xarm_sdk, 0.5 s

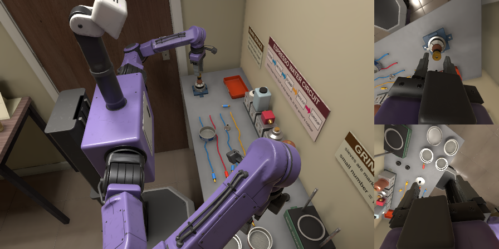R 399 -381 322, 0 0 -100, -77 -64 0, 94. L 379 489 136, 0 0 -100, 54 84 0, 39. Base. Camera 259 -596 888, 1 68 -73, 99 -11 -9
right.set_servo_cartesian([399.1, -380.9, 322.1, 179.9, 0.0, -50.0])
right.set_gripper_position(850)
left.set_servo_cartesian([379.4, 488.9, 135.9, 180.0, 0.1, 147.5])
left.set_gripper_position(354)
base.move(0.0, 0.0, 0.0)

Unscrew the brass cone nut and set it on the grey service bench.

left.set_servo_cartesian([378.8, 489.0, 119.3, 180.0, 0.1, 140.5])
